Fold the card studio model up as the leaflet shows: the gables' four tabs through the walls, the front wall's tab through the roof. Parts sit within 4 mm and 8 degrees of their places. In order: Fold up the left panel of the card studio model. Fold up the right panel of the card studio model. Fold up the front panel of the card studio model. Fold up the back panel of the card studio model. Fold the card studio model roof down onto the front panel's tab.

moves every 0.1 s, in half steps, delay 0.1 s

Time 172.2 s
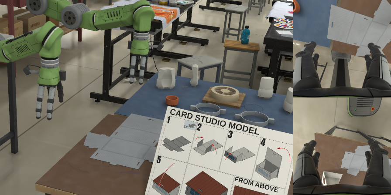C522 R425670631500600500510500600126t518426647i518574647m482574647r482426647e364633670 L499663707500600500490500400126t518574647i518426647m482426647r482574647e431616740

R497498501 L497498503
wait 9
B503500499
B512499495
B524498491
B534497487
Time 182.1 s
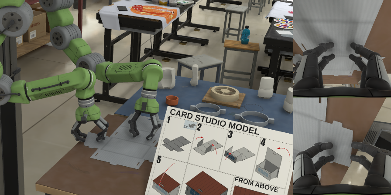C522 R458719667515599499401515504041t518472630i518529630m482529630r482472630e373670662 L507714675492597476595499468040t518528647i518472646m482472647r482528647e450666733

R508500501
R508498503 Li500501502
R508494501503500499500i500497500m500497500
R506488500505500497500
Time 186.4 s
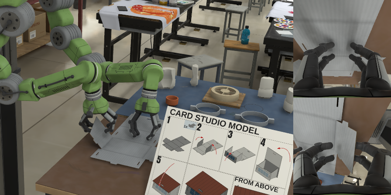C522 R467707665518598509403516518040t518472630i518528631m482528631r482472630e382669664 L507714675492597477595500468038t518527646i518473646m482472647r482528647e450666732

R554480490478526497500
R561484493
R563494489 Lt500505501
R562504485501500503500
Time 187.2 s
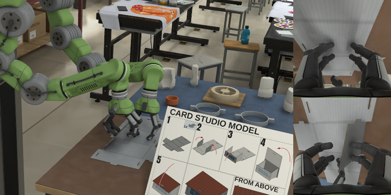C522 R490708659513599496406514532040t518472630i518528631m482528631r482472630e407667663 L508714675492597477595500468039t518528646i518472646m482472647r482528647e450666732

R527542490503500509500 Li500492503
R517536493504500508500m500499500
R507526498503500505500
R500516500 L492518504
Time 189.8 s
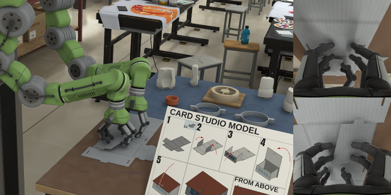C522 R483717661505600498406506533040t518472630i518528631m482528631r482471631e404670663 L496714679493597476595499467038t518528646i518474646m482472647r482528647e440671738

R530482491489500475500 Li500482504
R516470497488500466500i500499500r500499500
R492460504489500469500r500497500 Li500481504
R473454510
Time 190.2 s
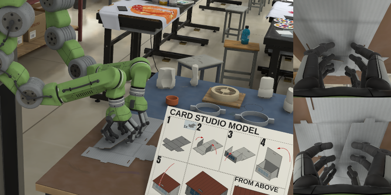C522 R488714660521597492408522532040t518472630i518528630m482528631r482475630e400672663 L496714679492597476595500467038t518528646i518474646m482472647r482528647e440671738

R462458513500500500500
R454470516503500509500 Lt501499501i500480504
R442484521504500512500 Li500479504
R425494528506500515500
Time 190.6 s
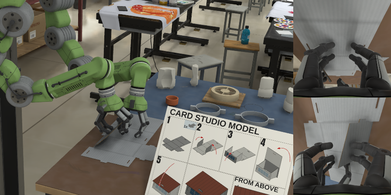C522 R480705662526596491409527532039t518472630i518528630m482528631r482472630e392671663 L496714679492597476594499467038t518528647i518474646m482472647r482528647e440671738

R423500529504500514500 Li500479503
R440500522503500511500
R461500515 L490522505i500479503
R475502511
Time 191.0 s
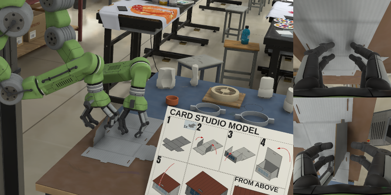C522 R465705667517598494407519532039t518472630i518528630m482528631r482472630e382668662 L496714679493597476594499467038t519528647i518473646m482472647r482528647e440671738

R485500506501500503500 Li500478503
Lt500501500
R497500501
Li500478503
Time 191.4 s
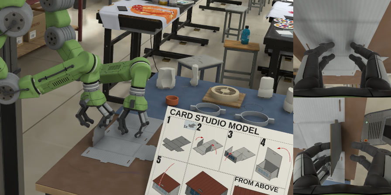C522 R462705668516598494407517532039t518472630i518528630m482528631r482472630e380668661 L496714679493597476594499467038t519527647i518473646m482472647r482528647e440671738

Lt500501500i500477503
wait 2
Lt500501500
Li500476503
hold
R497498503
hold
Lt500501500i500475503
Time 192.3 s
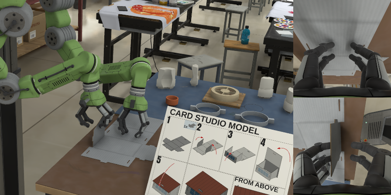C522 R462705669516599494407517533039t518472630i518528630m482528631r482472630e380668661 L496714679492597477594500467038t519528647i518473646m482472647r482528647e440671738

R500500500
hold
R497500501 Lt500501500
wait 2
Li500474503
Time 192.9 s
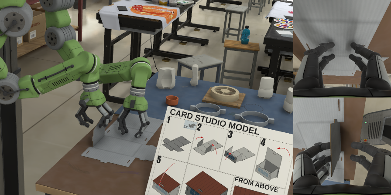C522 R462705669516599494407517533039t518472630i518528630m482528631r482472630e380668661 L496714679492597477594500467040t519528646i518472646m482472647r482528647e440671737

hold
Li500474502
hold
Lt500499500i500473502
R499498502
R509492499
R519482494
R526454492504502508500
R528428492507504517500
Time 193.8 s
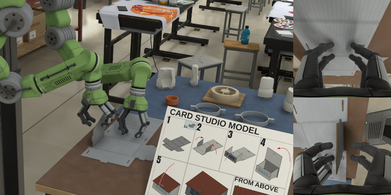C522 R465702668515599495407516533039t518472630i518528630m482528631r482472630e382667662 L496714679492597476594500467040t519528646i518472646m482472647r482528647e440671738

R548436489508508520500
R571464482507512517500
R590490475508516515500
R602504473506518513500 Li500474503
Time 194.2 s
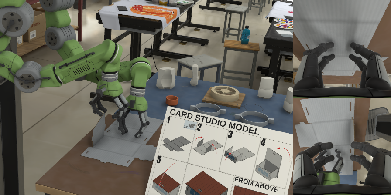C522 R479691664500600501409500541039t518472630i518528630m482528631r482472630e407654663 L496714679492597476594500467040t519528646i518472646m482472647r482528647e440671738

R609512471506520513500e622470488
R609514471506520513500e621460483 Lt500501500
R606518472506518508500e614460481 Le491514509
R601526475506516506500
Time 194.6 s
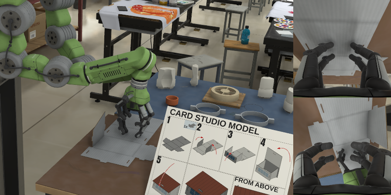C522 R499694659490599506415488552039t518472630i518528630m482528631r482472630e427648661 L496714679492597476594500467040t519528646i518471646m482472647r482528647e440670738

R592544478505512504500 Li500475503
R582562481502508501500
R573580484
R568584487 Li500476503
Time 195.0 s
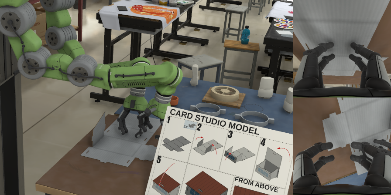C522 R518704654485598509420482557039t518472630i518528630m482528631r482472630e449644657 L496714679492597477594500467041t519528646i518471646m482472647r482528647e440671738

R542570493
R515550501
R499534502
R497522503 Li500477503
